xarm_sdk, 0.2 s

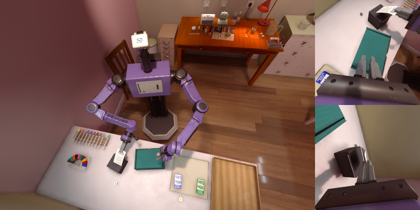R 555 -253 930, 88 -40 -27, 24 -11 96, 0. L 622 37 968, 10 -60 -79, -99 -17 0, 13. Base. Camera 830 133 2028, -52 -7 -85, 2 100 -10
right.set_servo_cartesian([555.2, -253.0, 929.8, 105.4, 0.1, 65.3])
right.set_gripper_position(2)
left.set_servo_cartesian([622.4, 37.1, 967.9, 179.9, -37.9, -80.0])
left.set_gripper_position(121)
base.move(0.0, 0.0, 0.0)

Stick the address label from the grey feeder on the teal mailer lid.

right.set_servo_cartesian([557.8, -192.1, 934.6, 105.4, 0.1, 72.3])
right.set_gripper_position(3)
left.set_servo_cartesian([622.6, 37.5, 967.8, 179.9, -37.9, -80.0])
base.move(0.1, 0.0, 0.0)
